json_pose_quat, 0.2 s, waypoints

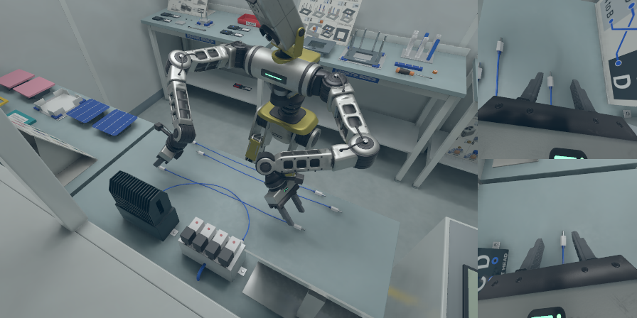R 562 -218 80, 23 -59 -77, -93 -36 0, 55. L 462 337 79, 3 65 -76, 100 -4 1, 54. Base. Camera 939 490 848, -53 -43 -73, -62 78 -1
{"right": {"position": [0.562, -0.218, 0.080], "rotation": [0.191, 0.777, -0.531, 0.280], "gripper": 0.055}, "left": {"position": [0.462, 0.337, 0.079], "rotation": [0.236, -0.677, -0.650, -0.251], "gripper": 0.054}, "base": [0.000, 0.000, 0.000]}

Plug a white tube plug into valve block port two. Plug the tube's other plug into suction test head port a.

{"right": {"position": [0.559, -0.224, 0.072], "rotation": [0.215, 0.737, -0.582, 0.269]}, "left": {"position": [0.455, 0.343, 0.071], "rotation": [0.253, -0.632, -0.696, -0.229]}}
